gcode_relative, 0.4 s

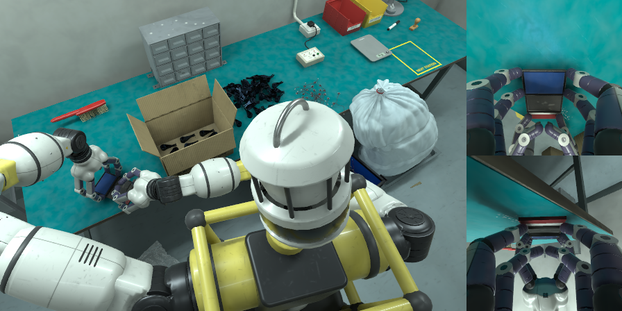R 561 523 50, 46 66 -59, -82 57 0, 75, tips 29 -51 234, 29 50 234, -29 14 225, -29 -14 225. L 626 617 32, 0 0 -100, 82 -57 1, 103, tips 29 64 234, 29 -65 234, -29 -64 234, -29 64 234. Camera -128 180 1252, 52 -12 -84, -23 -97 -1

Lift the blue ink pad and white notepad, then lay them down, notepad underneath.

T1 G91 G1 X0.0 Y0.0 Z0.0 A0.0 B0.0 C0.0 S111.6
T1 M100 (thumb) -0.1 -33.3 5.4
T1 M100 (index) 0.0 45.5 8.0
T1 M100 (middle) 0.0 38.8 5.5
T1 M100 (ring) 0.0 -38.3 5.5
T2 G91 G1 X0.0 Y0.0 Z0.0 A0.0 B0.0 C0.0 S88.3
